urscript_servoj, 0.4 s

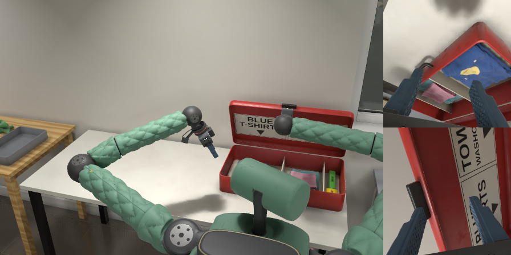R joints 111 31 -91 112 37 -82 -5, 842 7 390, 96 1 -28, -28 0 -96, 56. L joints 117 72 -93 122 114 -78 -10, 628 304 281, 20 -41 -89, 88 47 -2, 59. Torso joints 457. Base. Camera -812 -110 1146, 84 30 -44, 33 -95 -3
servoj([1.9368, 0.5330, -1.5869, 1.9475, 0.6421, -1.4280, -0.0840]) # right
rq_move(125) # right
servoj([2.0352, 1.2523, -1.6255, 2.1225, 1.9976, -1.3528, -0.1674]) # left
rq_move(117) # left
set_torso([0.457])
set_base([0.000, 0.000, 0.0000])

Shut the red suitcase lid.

servoj([1.9854, 0.5000, -1.5240, 1.8129, 0.9828, -1.4526, -0.2484]) # right
rq_move(139) # right
set_base([0.000, 0.000, -0.0002])
